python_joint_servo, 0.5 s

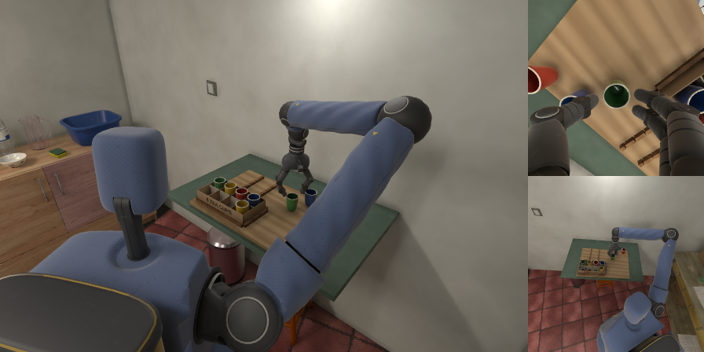R joints 136 32 -130 104 -70 34 45, 756 -229 123, 0 0 -100, -31 95 0, 57, tips 0 -41 177, 15 39 178, -15 39 178. Torso joints 523. Camera -330 -344 803, 85 19 -49, 23 -97 2
arm.servo_j([2.382, 0.565, -2.263, 1.810, -1.222, 0.590, 0.793])
arm.gripper.move(0.057)
arm.move_thumb(0.000, -0.041, 0.177)
arm.move_index(0.015, 0.039, 0.178)
arm.move_middle(-0.015, 0.039, 0.178)
torso.move(0.523)

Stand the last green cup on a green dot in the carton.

arm.servo_j([2.363, 0.569, -2.262, 1.818, -1.212, 0.568, 0.803])
arm.gripper.move(0.058)
arm.move_middle(-0.015, 0.040, 0.178)
